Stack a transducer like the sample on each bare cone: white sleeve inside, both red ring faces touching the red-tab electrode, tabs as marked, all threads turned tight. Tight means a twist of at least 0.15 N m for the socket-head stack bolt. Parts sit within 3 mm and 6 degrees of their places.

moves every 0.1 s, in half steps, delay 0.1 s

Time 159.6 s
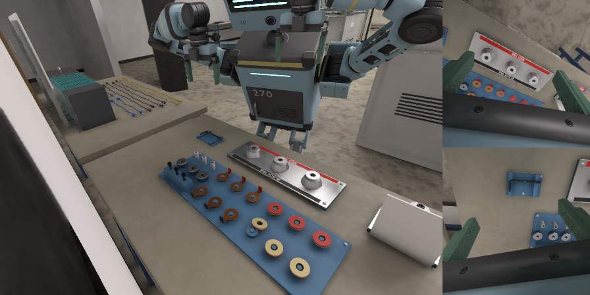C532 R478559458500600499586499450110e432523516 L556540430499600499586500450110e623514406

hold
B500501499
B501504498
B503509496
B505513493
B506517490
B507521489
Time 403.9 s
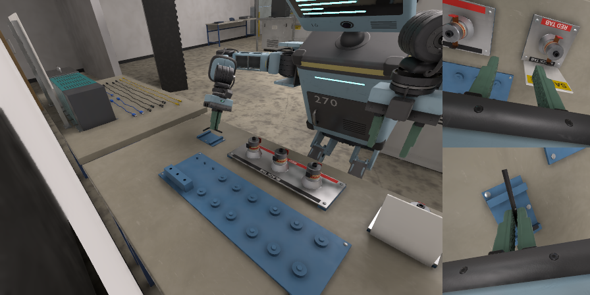C532 R482606452472587459429452449006e500559552 L584570350500600500568500427048e657537339

R490518516510488515500
R497518506
hold
hold
hold
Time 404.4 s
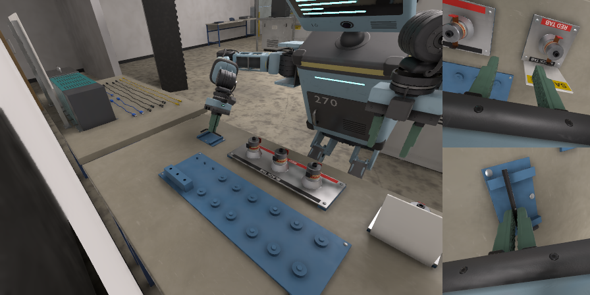C532 R480610455466586462437449441006e501560552 L584570350500600500568500427048e657537339

R500506500
R500512500
R499512499
R499506499499498501510
R500502500499498501507
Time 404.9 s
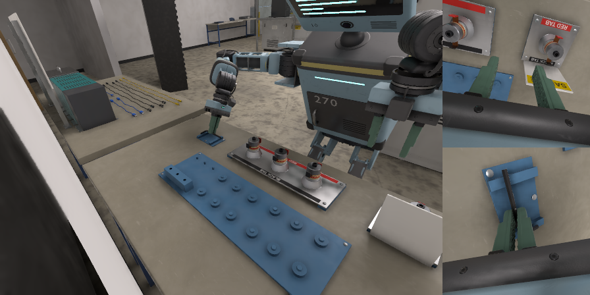C532 R480612454466586462437449441006e501560552 L584570350500600500568500427048e657537339

R501500501499500499500
hold
hold
hold
R504486507
R510468513
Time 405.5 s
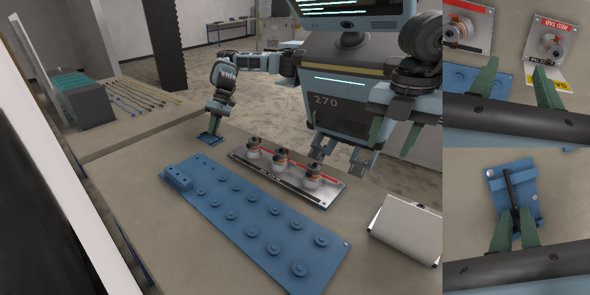C532 R480612455467586461437449441013e501560553 L584570350500600500568500427048e657538339

R512454514
R510444510
R504430507
R501422504
R503430503
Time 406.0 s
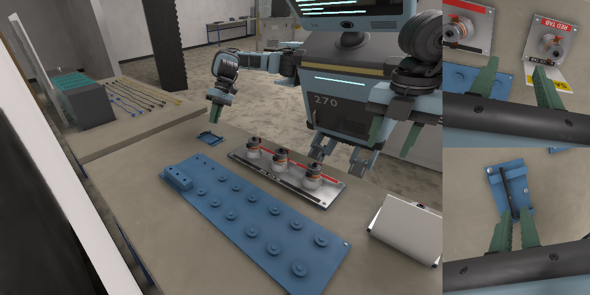C532 R483596457467586461437449441013e503557555 L584570350500600500568500427048e656537339

R501448501e497482494 Le501500501
R500472500501500501500
R500490500
hold
hold
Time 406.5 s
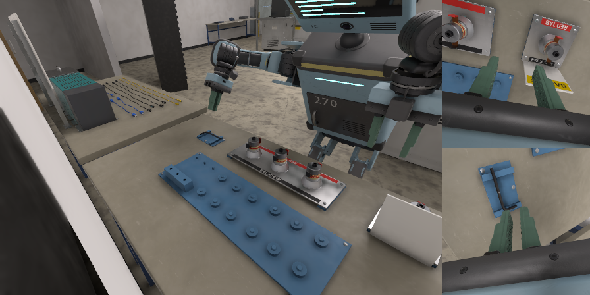C532 R483587458466586461438449441013e502555555 L584570350500600500568500427048e657537339

hold
hold
hold
hold
hold
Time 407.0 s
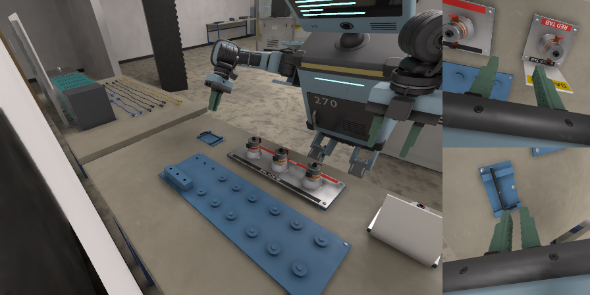C532 R483587458466586461438449441013e502555555 L584570350500600500568500427048e657537339

hold
hold
hold
hold
hold
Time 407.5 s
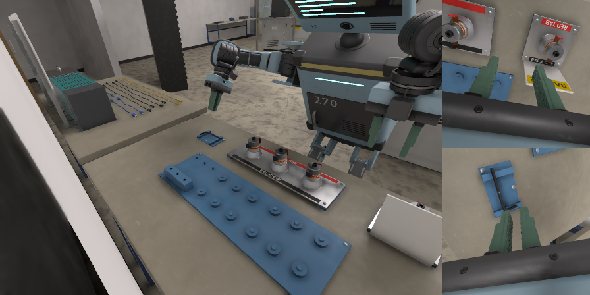C532 R483587458466586461438449441013e502555555 L584570350500600500568500427048e657537339

done
